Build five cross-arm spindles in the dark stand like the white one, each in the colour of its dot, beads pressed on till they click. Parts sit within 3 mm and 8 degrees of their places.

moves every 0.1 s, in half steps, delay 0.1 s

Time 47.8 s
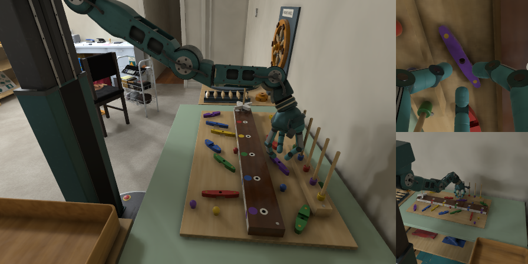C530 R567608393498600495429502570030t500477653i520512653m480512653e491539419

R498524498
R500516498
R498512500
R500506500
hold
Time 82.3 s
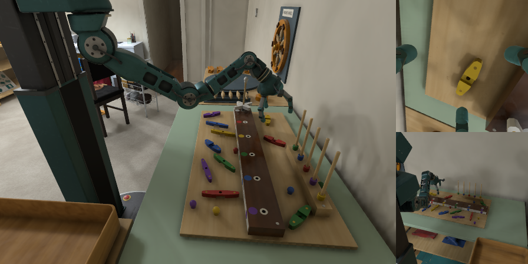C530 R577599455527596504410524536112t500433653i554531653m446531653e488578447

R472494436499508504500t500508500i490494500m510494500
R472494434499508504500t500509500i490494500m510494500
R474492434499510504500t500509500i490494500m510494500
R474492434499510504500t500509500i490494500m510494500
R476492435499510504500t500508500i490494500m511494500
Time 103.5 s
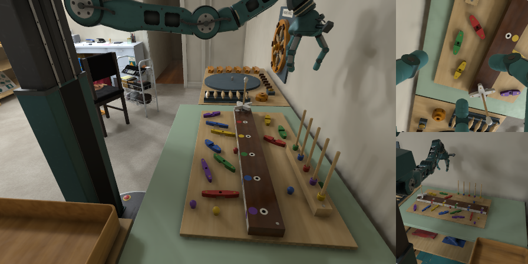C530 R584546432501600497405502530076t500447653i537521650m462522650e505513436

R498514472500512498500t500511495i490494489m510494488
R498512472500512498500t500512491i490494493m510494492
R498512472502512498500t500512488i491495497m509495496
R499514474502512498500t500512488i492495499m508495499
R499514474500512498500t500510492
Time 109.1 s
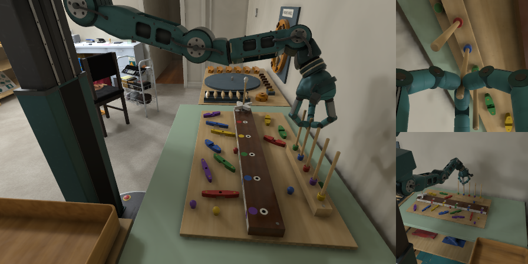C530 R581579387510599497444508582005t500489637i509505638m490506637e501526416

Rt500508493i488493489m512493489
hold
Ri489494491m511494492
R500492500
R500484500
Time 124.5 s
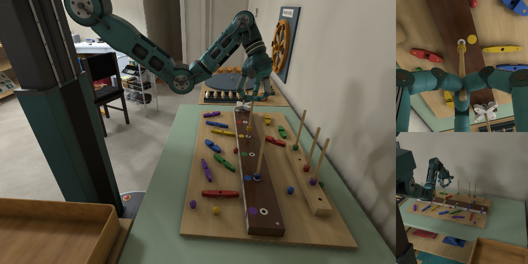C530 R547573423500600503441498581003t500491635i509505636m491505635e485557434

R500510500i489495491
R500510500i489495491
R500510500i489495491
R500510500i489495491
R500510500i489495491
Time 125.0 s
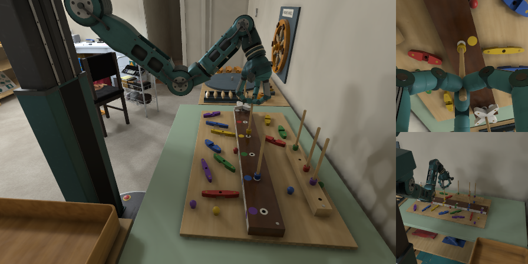C530 R547576423500600503441498581003t500491635i509505636m491505635e484558434

R500510500i489495491
R500510500i489495491
R500510500i489495491
R500508500t500502499i494497496m506497496
Rt500501500i499500500m501500500
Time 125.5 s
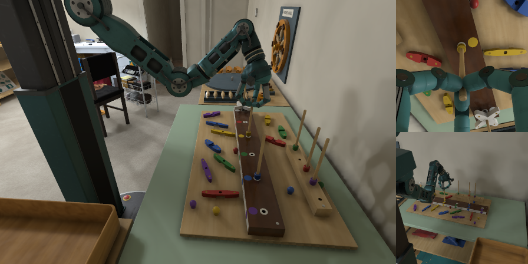C530 R547579423500600503441498581003t500491635i509505636m491505635e483559434

Rt500499500i501500500m499500500
Rt500498500i502501500m499501500
Rt500497500i502501500m498501500
R500502500t500497500i503501500m498501500
Rt500493500i505503500m494503500
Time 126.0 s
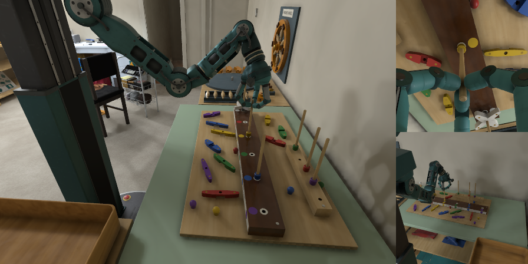C530 R547579423500600503441498581008t500489636i511506636m489507636e483559434

Rm496502500
hold
Rt500498501
hold
hold
R500472500t500495500i505503500m495503500
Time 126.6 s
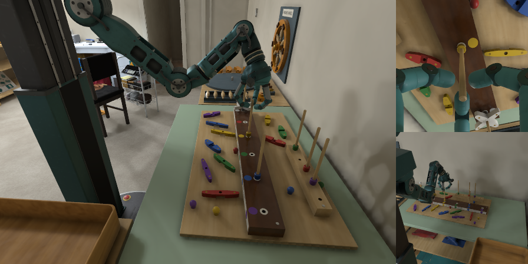C530 R547580423500600503441498581019t500482637i515509636m484509636e483559434

R504450507500496500500t500490500i510506500m491505500
R523464532500486498500
R541500561500474498500t500494500m494503501
R553526579500468498500
R556538582499464496500
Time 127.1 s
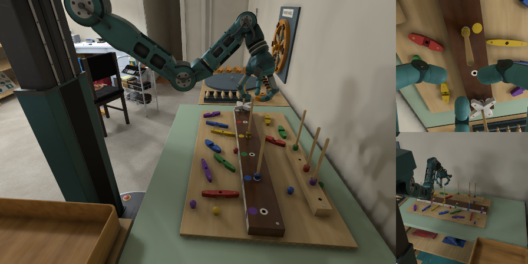C530 R552574431500600502431498573040t500472637i525514636m476514636e486555437

R555542580499462496500
R555542580501462494500
R555544580501464494500
R554548581501464494500
R552556575501466494500
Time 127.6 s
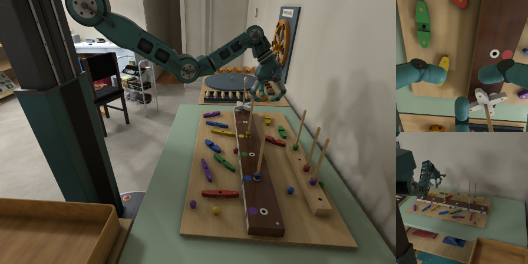C530 R567585453502600502411501546041t500471637i525515636m475514637e489550446

R546566566501470494500
R532572544501478494500
R517568525501486496500
R506544509
R503516504500498498500
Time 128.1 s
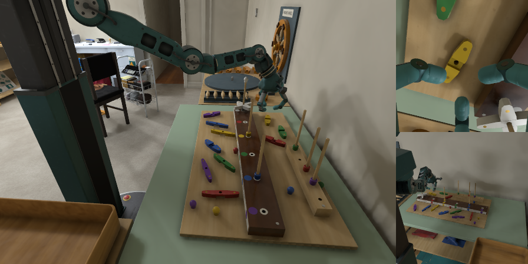C530 R575602465504600503404503527041t500471637i525515636m475514637e492544451

hold
R500500500
R500502498
R500512498e500510498
R500524498e500524498
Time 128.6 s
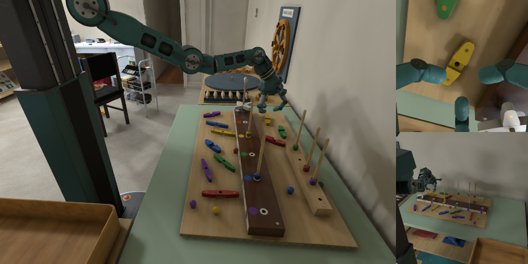C530 R576603465505600503404504527041t500471637i525515636m475514637e492544451

R500534500e500536498
R500530500e500534500
R500518500
R500504500
hold
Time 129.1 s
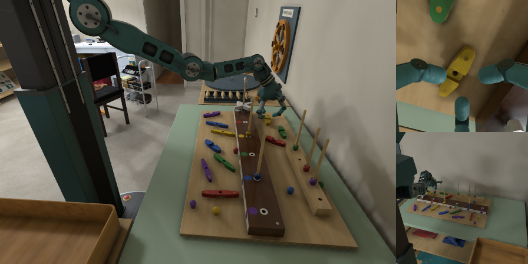C530 R576610465505600503404504527041t500471637i525515636m475514637e492550451

hold
hold
R500518502
R502532502502498500500
R502534500
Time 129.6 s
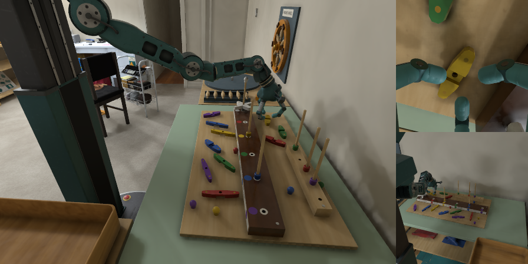C530 R575612465505600503404504527041t500471637i525515636m475514637e492550451

R502526500
R500518500
R500510500
R500506500
hold
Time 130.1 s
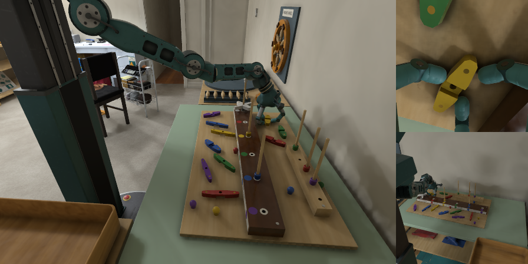C530 R576617465505600503404504526041t500471637i525515636m475514637e493548451

hold
Rt500504500i498499501m503498500
Rt500507500i496498501m505497500
Rt500506500i496498500
Ri495497500
Rt500499498i498499498m502499498
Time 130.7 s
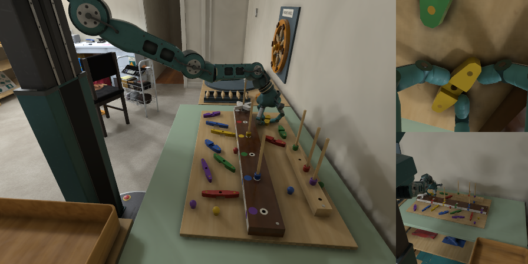C530 R576617465505600503404504526034t500476637i523513637m479512637e493548451

Rt500501498i497498497m503498497
R500500500
R500494500t500503499i497498499m503498499
R500488500i498499500
R500480500
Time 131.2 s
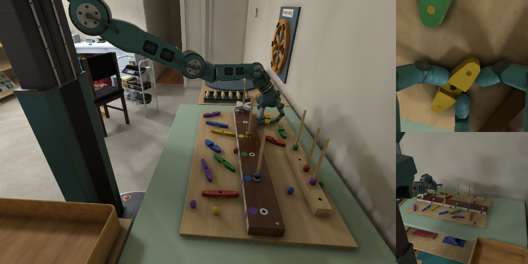C530 R576617465505600503404504526031t500475636i521512635m480511635e493548451

R500474500
R500470500
R500472500
R500482500
hold
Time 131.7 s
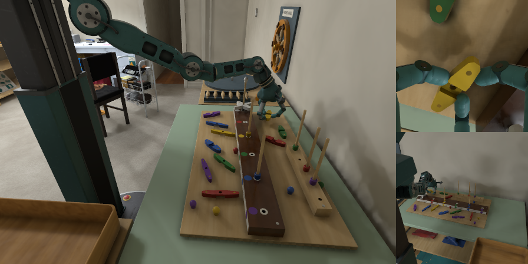C530 R576611465506600503404504526031t500475636i521512636m481511636e492550451

Ri499498499m501498499
Ri499498499m501498499
R500496500i499498499m501498499
R498472498i499498499m501498499
R495446495i499498499m501498499
R488424482i499498499m501498499
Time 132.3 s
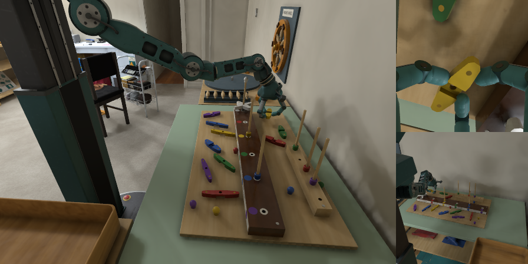C530 R576608465505600503404504526031t500475636i521512636m481511636e492550451

R477414468500502502500i500498499m501498499
R466416452500504502500i500498499m501497499
R457424441500506502500i500498499m500497499
R451434432501508504500i500498500m500497499
R448442425501510504500i500498500m500497499
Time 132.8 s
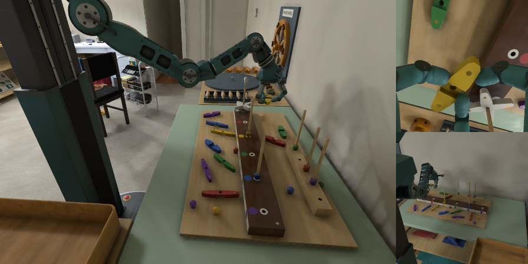C530 R569587456506600504404504528031t500475636i521512636m481511636e489556446

R445448424501510504500t500503498i500498500m500497499
R443450424501510504500i500497499m500497499
R443450422501512504500i499497499m500497499
R445450422500512502500i499497500m501497500
R448456425500514502500i500498499m501497499
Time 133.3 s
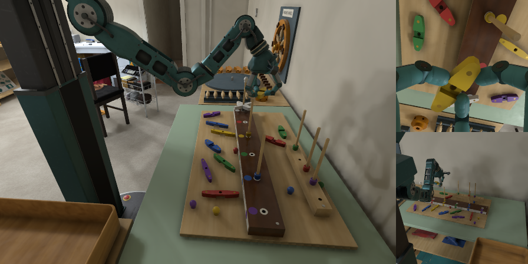C530 R555573437504600505407502537031t500476636i521512636m481511636e487560437

R451468432500514502500i500498499m501497499
R463496450i500498499m501497499
R480520472498504502500i499497500m500497499
R492522489t500503499i499497500m500497499
R499510496500502502500i499497499m501497499
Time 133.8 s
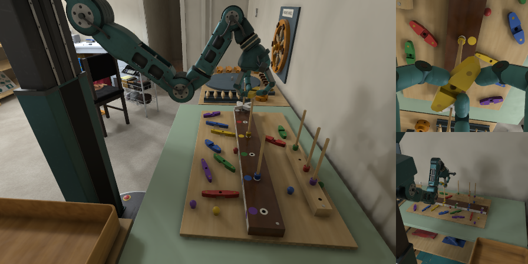C530 R544568423504600505411502545031t500476636i521512636m481511636e485563429

Ri500498499m501497499
Ri500498499m501497499
Ri500498499m501497499
R500504502499500504500i500497499m501497499
R500510502502500508500i500497499m501497499
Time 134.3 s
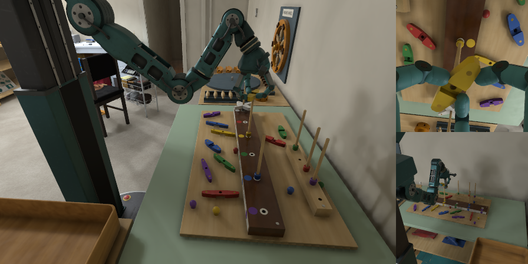C530 R544570422504600505411501546031t500475636i521512636m481511636e485563429

R500512502501500506500i500497499m500497499
R500512500i500497499m501497499
R500512500i500497499m501497499
R500512500i500497500m501497499
Ri500497500m501497499
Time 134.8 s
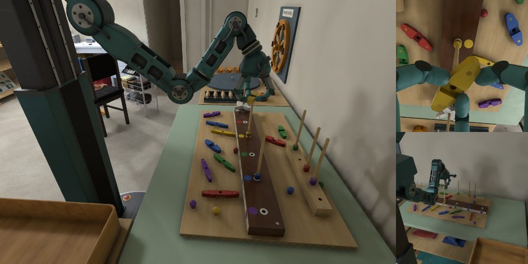C530 R544573422500600505411498546031t500475636i521512636m481511636e484564429

R500502500i500497500m501497499
Ri499497499m501497499
Ri499497499m501497499
R500502500i500497499m501497499
R500526500504500499500i500497499m501497499
R498552500506500499500i500497499m501497499
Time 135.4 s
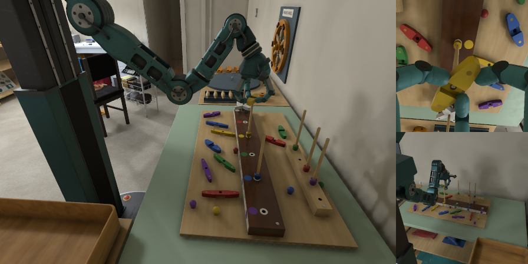C530 R544574422500600505411498546031t500475636i521512636m481511636e484564429

R498566498506500499500i500497499m501497499
R500560498505498497500i500497499m501497499
R500548500i500497499m501497499
R500534500506500499500i500497499m501497499
R500518500514500497500i500497499m501497499
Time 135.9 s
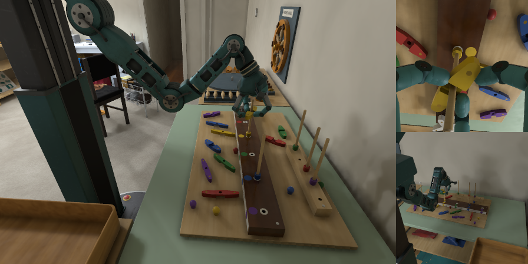C530 R544588422501600510411497545031t500475636i521512636m481511636e477571428

R500508498525500495500i500497499m501497499
R500502498531500492500i500497499m501497499
R499500496533500491500i500497499m500497499
R500500498533500493500i500498500m500497499
R500500498531500493500i500498500m500497499
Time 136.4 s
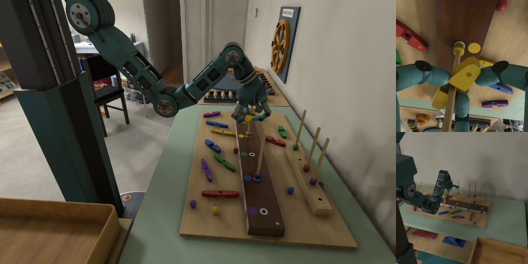C530 R544590423506595530410492544030t500475636i521512636m481511636e473574422

R500500500522500496500i500498500m500498499
R498500500508500498500i500497500m500498500
R500498500492500502500i500498500m499498500
R500500502480500504500i500498500m499499500
R500512502482500504500i500498500m499499501
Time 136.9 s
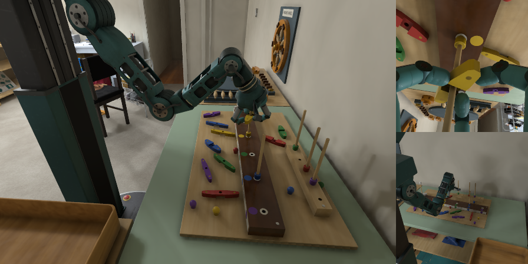C530 R544590423509590543410488542030t500476636i521512636m482511636e471574419

R500530502i500498499m499499500
R500542500i500498499m499499500
R500544500i500498499m499499500
R500542500i500498500m499499500
R500538500i500498500m499499500
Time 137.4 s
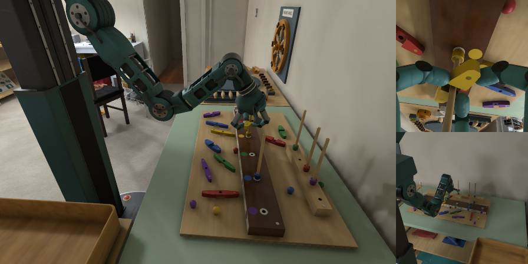C530 R544597423507593536410490543030t500476636i521512636m481511636e469576421

R500530500i500498500m499499500
R498524500t500502499i500499500m499499500
R500512500t500501500
Rt500499500i501500500
Ri501501500m499501500
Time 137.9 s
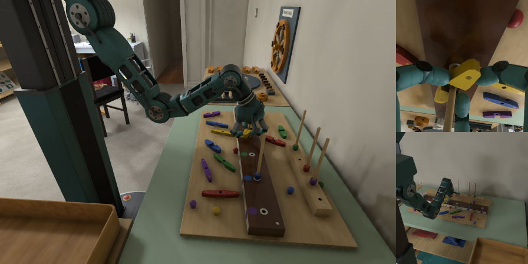C530 R544604423507593536410490543030t500476636i521512636m481511636e466578422

Rt500498500i502501500m498501500
Rt500497500i503502500m497502500
Rt500497500m497502500
Rm496502500
Rm497502501
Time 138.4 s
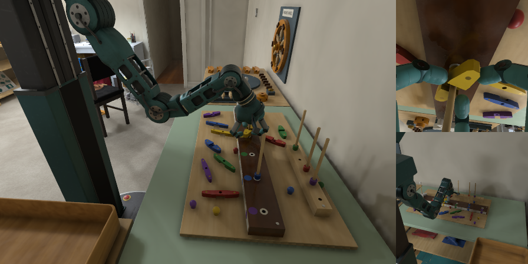C530 R544604423507593536410490543036t500472636i524514636m479512636e466578422

hold
hold
hold
R500472500t500505500i496498500m504498500
R494448501498502500500t500503499i498499499m503499499
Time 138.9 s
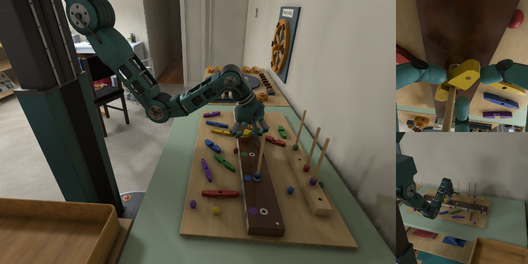C530 R544604423507593536410490543040t500471636i524514636m476514636e466578422

R471438510494506501500t500503500i499499500m502499500
R443450520491510504500t500499500i499500500
R418470529489512504500t500502500i497498499m503498499
R405488536485514505500t500499500i500500501m500500501
R405498542480518504500t500502499i498499499m503498499
